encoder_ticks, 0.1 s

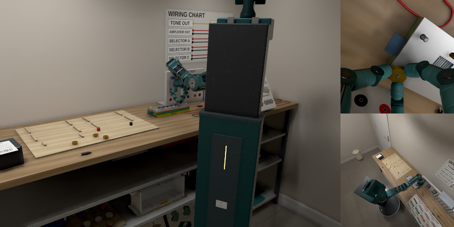R joints -57 59 52 -40 -102 -108, 448 449 57, -1 1 -100, -89 45 1, 19, tips 0 -18 150, 17 10 150, -14 8 151. Torso joints 595. Base. Camera -1172 -204 503, 87 39 -29, 41 -91 2
1395,2722,2643,1590,882,817,19,0,-18,150,17,10,150,-14,8,151,595,0,0,2048

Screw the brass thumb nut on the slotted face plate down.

1395,2684,2728,1612,923,689,20,0,-19,149,17,9,150,-14,8,150,595,0,0,2048
